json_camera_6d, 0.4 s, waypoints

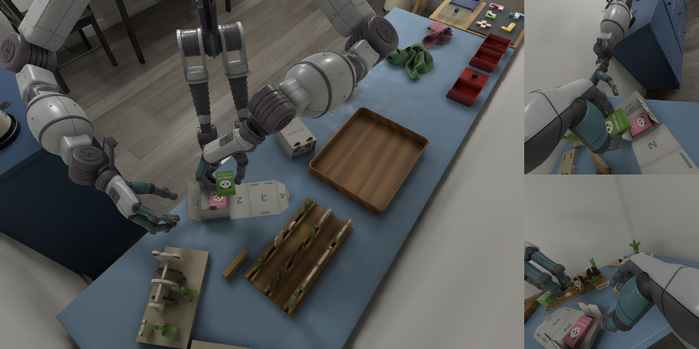R -250 91 826, 83 24 50, 23 67 -71, 67, tips 21 14 153, 30 101 155, 6 101 154. L -101 15 810, -2 73 68, 99 -8 12, 45, tips 22 -24 153, 30 -90 155, 6 -90 154. Base. Camera 1631, 0 -56 -83
{"right": {"position": [-0.250, 0.091, 0.826], "rotation": [0.504, -0.703, -0.502, 0.228, 0.668, -0.708], "gripper": 0.067, "thumb": [0.021, 0.014, 0.153], "index": [0.030, 0.101, 0.155], "middle": [0.006, 0.101, 0.154]}, "left": {"position": [-0.101, 0.015, 0.810], "rotation": [-0.145, -0.676, 0.722, 0.989, -0.082, 0.121], "gripper": 0.045, "thumb": [0.022, -0.024, 0.153], "index": [0.030, -0.090, 0.155], "middle": [0.006, -0.090, 0.154]}, "base": [0.000, 0.000, 0.000]}

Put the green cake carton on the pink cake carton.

{"right": {"position": [-0.250, 0.091, 0.827], "rotation": [0.504, -0.703, -0.502, 0.228, 0.669, -0.708], "gripper": 0.067, "thumb": [0.021, 0.013, 0.153], "index": [0.030, 0.101, 0.155], "middle": [0.006, 0.101, 0.154]}, "left": {"position": [-0.135, 0.020, 0.845], "rotation": [-0.094, -0.730, 0.677, 0.996, -0.077, 0.055], "gripper": 0.030, "thumb": [0.022, -0.032, 0.152], "index": [0.029, -0.085, 0.154], "middle": [0.006, -0.087, 0.154]}, "base": [0.000, 0.000, 0.000]}
